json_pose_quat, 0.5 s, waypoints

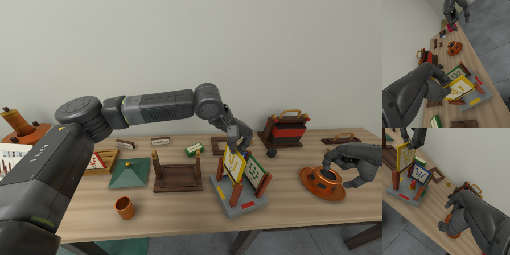R 401 -338 303, -1 -1 -100, 91 42 -1, 25, tips 15 19 124, 15 75 125, 6 43 74, -10 40 66, -21 39 59. L 446 -64 299, 1 -3 -100, -46 89 -3, 0, tips 14 -39 124, 23 -54 125, 6 -54 125, -10 -43 56, -22 -41 51. Base. Camera 81 15 658, 78 16 -61, 20 -98 0
{"right": {"position": [0.401, -0.338, 0.303], "rotation": [0.001, -0.538, -0.843, 0.005], "gripper": 0.025, "thumb": [0.015, 0.019, 0.124], "index": [0.015, 0.075, 0.125], "middle": [0.006, 0.043, 0.074], "ring": [-0.010, 0.040, 0.066], "little": [-0.021, 0.039, 0.059]}, "left": {"position": [0.446, -0.064, 0.299], "rotation": [0.002, -0.239, 0.971, -0.014], "gripper": 0.000, "thumb": [0.014, -0.039, 0.124], "index": [0.023, -0.054, 0.125], "middle": [0.006, -0.054, 0.125], "ring": [-0.010, -0.043, 0.056], "little": [-0.022, -0.041, 0.051]}, "base": [0.000, 0.000, 0.000]}

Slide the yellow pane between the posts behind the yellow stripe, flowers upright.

{"right": {"middle": [0.006, 0.044, 0.074], "little": [-0.021, 0.040, 0.059]}, "left": {"position": [0.447, -0.064, 0.210], "thumb": [0.015, -0.052, 0.119], "index": [0.023, -0.049, 0.123], "middle": [0.005, -0.047, 0.122], "little": [-0.021, -0.041, 0.051]}}
